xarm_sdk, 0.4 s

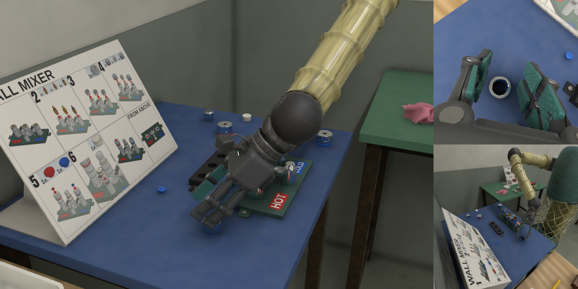R 768 306 905, 54 39 -75, 60 -80 1, 49. Camera 335 876 1390, 52 -73 -45, -82 -58 -1
arm.set_servo_cartesian([768.3, 305.7, 905.4, 179.6, -41.7, 36.8])
arm.set_gripper_position(371)

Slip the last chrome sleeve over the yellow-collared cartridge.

arm.set_servo_cartesian([768.0, 305.6, 883.7, 179.6, -41.7, 36.7])
arm.set_gripper_position(333)
